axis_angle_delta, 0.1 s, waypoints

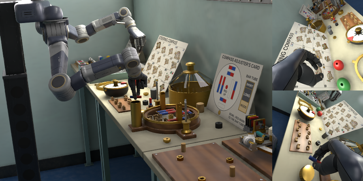R 391 -372 90, 4 7 -100, 45 89 8, 7, tips 15 36 124, 23 57 125, 6 58 125, -10 40 60, -21 40 54. L 572 188 194, 0 0 -100, -34 94 0, 16, tips 15 -31 125, 24 -62 125, 6 -62 125, -10 -40 66, -22 -39 59. Base. Camera -78 -2046 588, 26 93 -26, 96 -29 -6

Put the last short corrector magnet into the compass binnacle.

right position: 2.5 -11.2 0.7; rotation: -0.05 0.05 -1.00 39.9; gripper: 0.0; thumb: 0.2 1.9 -0.8; index: -0.2 -1.0 -0.3; middle: 0.0 -0.8 -0.4; ring: 0.0 0.2 -0.3; little: 0.0 0.1 -0.3
left position: 0.0 0.0 0.0; rotation: 0.60 0.17 -0.78 0.7; gripper: 1.6; thumb: 0.0 0.0 0.0; index: 0.0 0.0 0.0; middle: 0.0 0.1 0.0; ring: 0.0 0.0 -0.1; little: 0.0 0.0 0.0
base: 0.0 0.0 0.0
